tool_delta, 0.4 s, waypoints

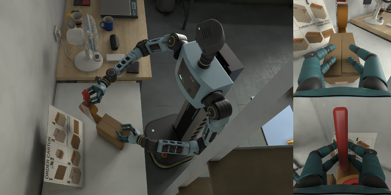R -208 1205 685, -53 0 -85, -83 22 52, 15, tips 18 -14 130, 19 16 130, -19 18 131, -19 -13 130. L -13 1327 560, -78 37 50, 54 0 84, 32, tips 19 24 131, 19 -24 131, -19 -24 131, -19 23 131. Base. Camera 1489, 9 85 51, 99 -10 0

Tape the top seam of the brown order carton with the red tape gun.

R515474500500500505485t501528485i500456467m500454463r500540470 L493501502500499500500t500500500i500499501m500493501r500511502 B500500500
